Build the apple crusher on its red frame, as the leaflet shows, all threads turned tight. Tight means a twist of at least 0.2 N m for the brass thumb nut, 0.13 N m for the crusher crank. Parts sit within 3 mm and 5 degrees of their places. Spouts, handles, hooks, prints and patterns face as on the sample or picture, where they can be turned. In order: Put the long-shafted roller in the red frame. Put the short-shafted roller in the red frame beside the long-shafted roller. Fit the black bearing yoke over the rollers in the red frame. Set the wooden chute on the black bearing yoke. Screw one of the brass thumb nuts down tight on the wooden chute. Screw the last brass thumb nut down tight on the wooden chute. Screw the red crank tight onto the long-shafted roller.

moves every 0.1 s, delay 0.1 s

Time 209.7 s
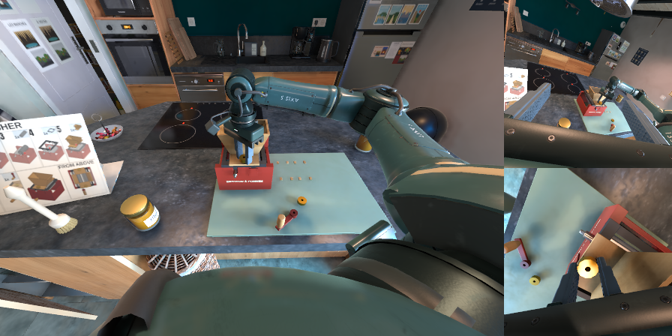C544 R494587350500600500433500574029e568542338 L379504255543507590589478459110e380570187 E472544

R499501500500554500500
R499501500500554500500
R499501501500555500500
R499501501500555500500
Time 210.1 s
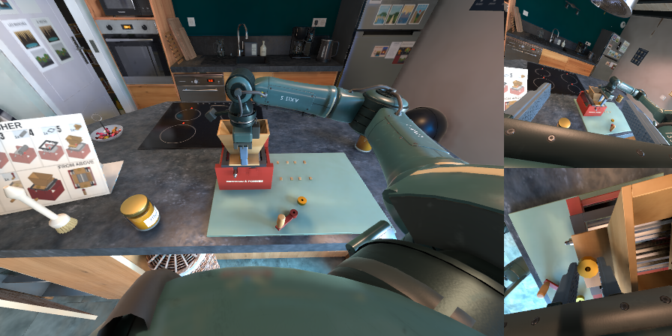C544 R494587350500600500517500598029e568543338 L379504255543507590589478459110e380570187 E472544

R499501501500554500500e501499500
R499501501500555500500
R499501501500555500500
R499501501500555500500
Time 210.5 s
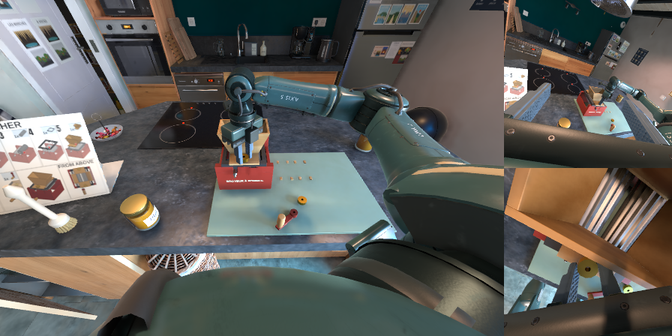C544 R494587350500600500583500556029e568542338 L379504255543507590589478459110e380569187 E472544

R499501502500555500500
R499501502500555500500
R499501502501555500500e501498500
R500501502501554500500
